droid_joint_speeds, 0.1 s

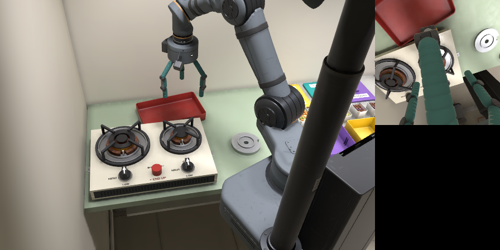R joints 21 -32 28 94 -19 69 -9, 582 14 222, 0 0 -100, 1 -100 0, 128. Torso joints 794. Base. Camera -287 565 987, 62 -41 -67, -54 -84 1

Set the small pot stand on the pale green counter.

[0.10, -0.30, -0.11, 0.63, 0.20, -0.61, -0.11, 0.31, 0.000, 0.000, 0.000, 0.00]
